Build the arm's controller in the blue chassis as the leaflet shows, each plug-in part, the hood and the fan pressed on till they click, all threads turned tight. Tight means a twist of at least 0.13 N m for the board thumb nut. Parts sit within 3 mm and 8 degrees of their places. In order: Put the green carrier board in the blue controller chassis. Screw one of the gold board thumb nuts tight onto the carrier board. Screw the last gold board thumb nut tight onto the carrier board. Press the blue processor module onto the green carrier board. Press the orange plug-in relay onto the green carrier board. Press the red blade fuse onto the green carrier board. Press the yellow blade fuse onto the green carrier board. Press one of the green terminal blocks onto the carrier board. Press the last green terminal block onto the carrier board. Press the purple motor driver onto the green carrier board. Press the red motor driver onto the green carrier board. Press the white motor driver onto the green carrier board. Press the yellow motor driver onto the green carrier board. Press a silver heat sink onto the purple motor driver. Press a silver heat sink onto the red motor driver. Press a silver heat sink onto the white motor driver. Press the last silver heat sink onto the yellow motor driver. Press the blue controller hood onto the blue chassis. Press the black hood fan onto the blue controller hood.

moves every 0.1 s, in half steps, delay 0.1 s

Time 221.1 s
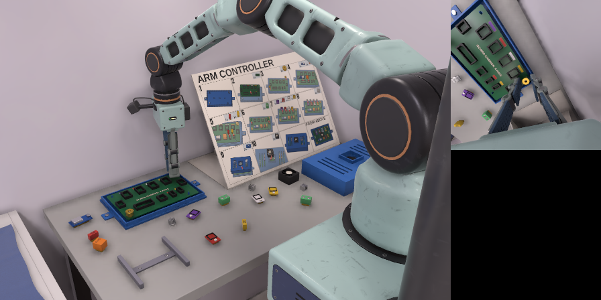C527 R465641502500600499468501595025e519532445

hold
hold
hold
hold
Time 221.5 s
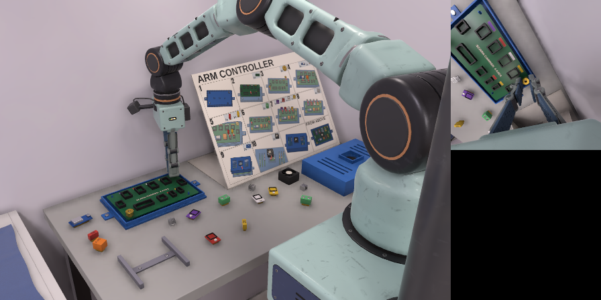C527 R465641502500600499468501595017e519533445

R498498499500524500500
R498498499500568500500
R498498499500598500500
R498498499500606500500
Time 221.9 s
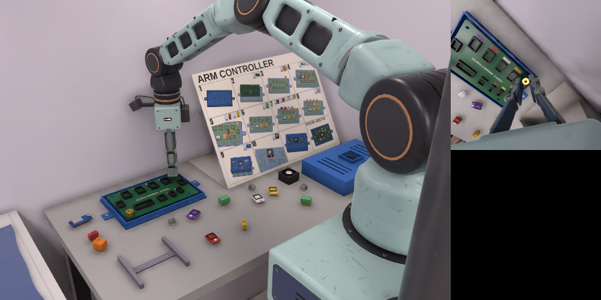C527 R465641502500600499511501599017e517532444

R498498499500610500500
R497498501501610498500
R497498501500610500500
R497498501500610500500
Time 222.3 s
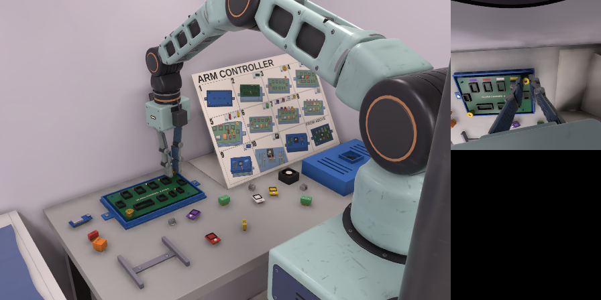C527 R465642501500600498581501559017e514530442

R499498502501612498500
R499498502501608498500
R499498502503610499500
R499498502503610499500
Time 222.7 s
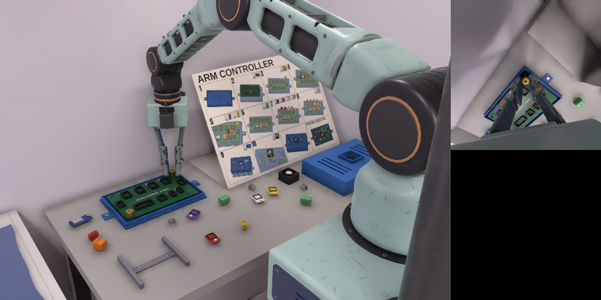C527 R465642501500600498598500479017e509529439

R499498502501608498500e487496490
R499498502501610498500
R499498502501610498500
R500498500500610500500
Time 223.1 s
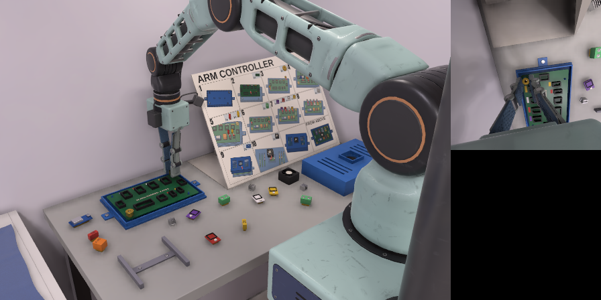C527 R465642502500600499551499414017e506529437

R500498500500586500500
R500498500500542500500
hold
hold
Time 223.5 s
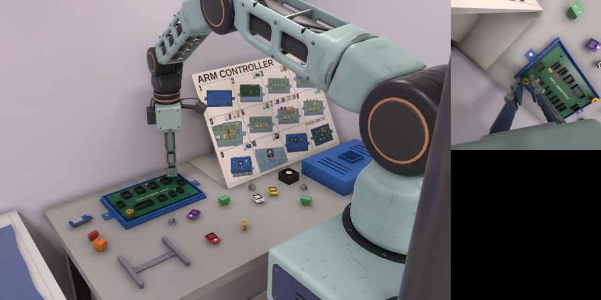C527 R465642502499600499515499401017e504529436

hold
hold
R500496500
hold
R501496498
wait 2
R501496498498500499510
R501496498498500499509
hold
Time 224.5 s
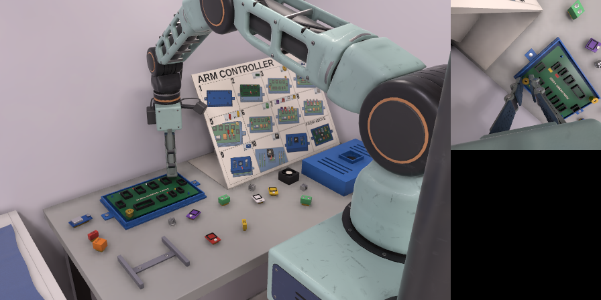C527 R465641502499600499515499401023e504529436

hold
R502500501501498498500
R502500501500488500500
R500500500500474500500
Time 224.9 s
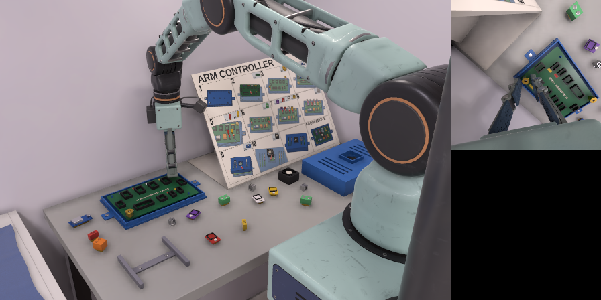C527 R465641502500600499516499401026e504529436

R500500500500442500500
R500500500500410500500
R500500500500396500500
R500500500500396500500
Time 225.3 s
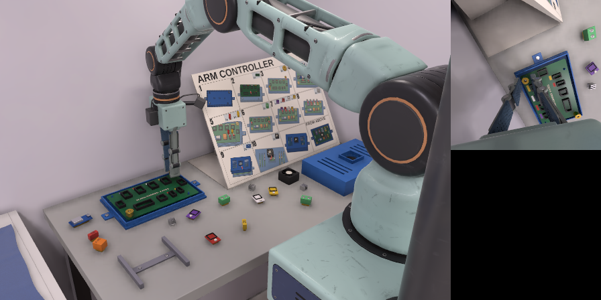C527 R465641501500600499563499423026e507529437

R500500500500396500500
R502500501499394502500
R500502500499394502500
R502502501500394500500
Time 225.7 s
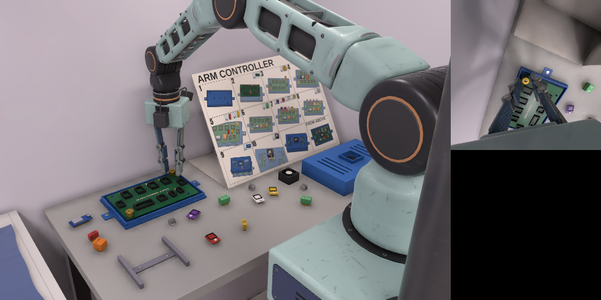C527 R465641502500600499600500492026e511529440

R500500500500396500500
R500500500500394500500
R500500500500394500500e525506513
R500500500500394500500
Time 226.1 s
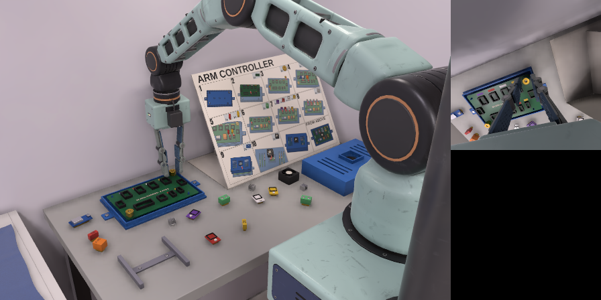C527 R465641502500600499575501566026e515530442

R502500501500396500500
R500500500500394500500
R500502500500394500500
R500502500499404502500
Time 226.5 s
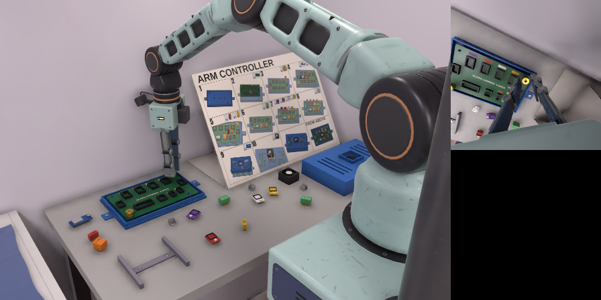C527 R465641502500600499514501599026e517531444

R500500500500440500500
R502498501500478500500
hold
R500500500500500500474
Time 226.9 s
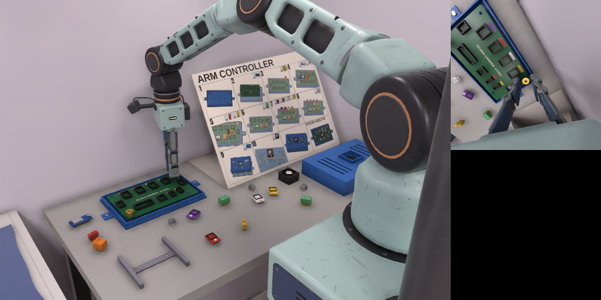C527 R465641502500600499468501595026e520532445

hold
hold
hold
hold
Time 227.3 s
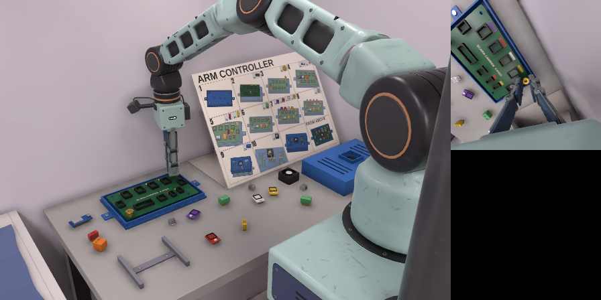C527 R465641502500600499468501595017e519532445

hold
R501500498500508500500
R501500498500546500500
R500500500500588500500
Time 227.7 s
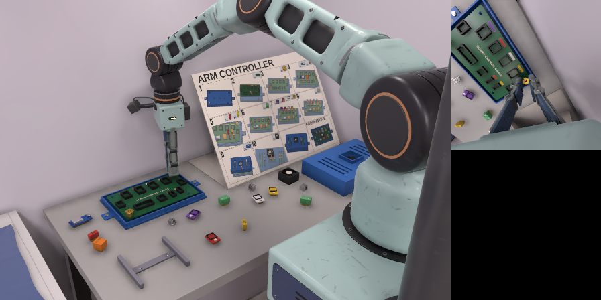C527 R465641502500600499474501597016e519532445

R500500500500606500500
R500500500500608500500
R498500499500608500500
R500500500500608500500
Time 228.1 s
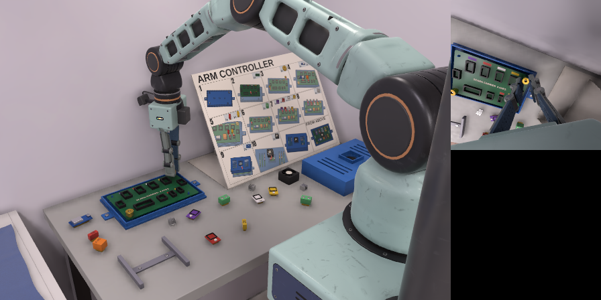C527 R465641501500600499551501586016e515530442

R500500500500610500500
R500500500498612499500
R500498500498608499500e488500492
R500498500500608500500
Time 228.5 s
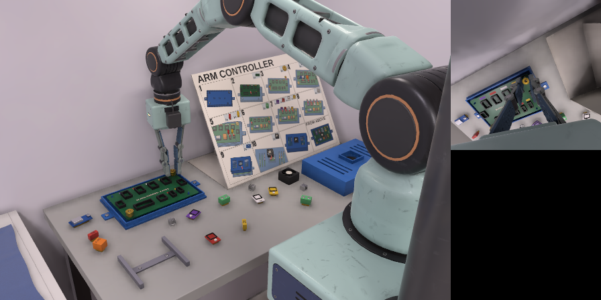C527 R465641501500600499595501531016e512529441

R500498500500608500500
R500498500500610500500
R500498500501610498500
R500498500501610498500
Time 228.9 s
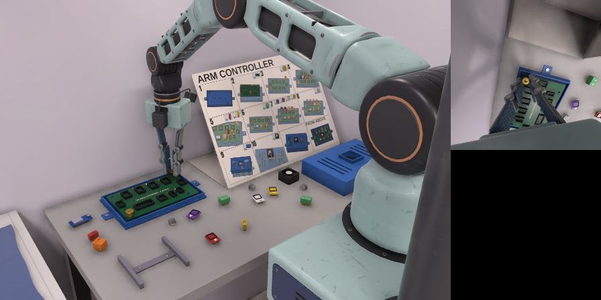C527 R465641501499600499587500451016e509528439

R500498500498608499500
R500498500498602499510
R500498500501562498500
R501498498501522498500
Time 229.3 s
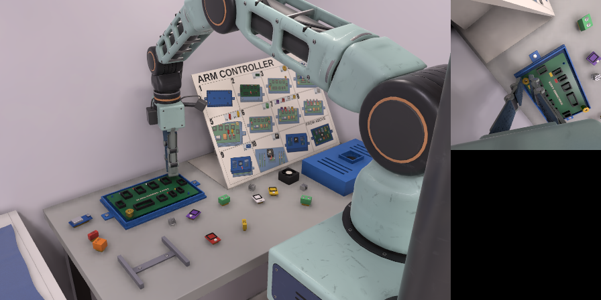C527 R465641502500600499519499402021e504529435

hold
R502502501500498500500
R500500500500488500500
R500500500500472500500
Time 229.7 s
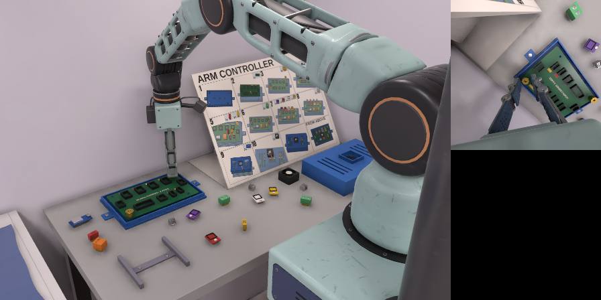C527 R465641502500600499516499401026e504529435

R499500502500440500500
R500500500500410500500
R500500500500396500500
R502500501500394500500
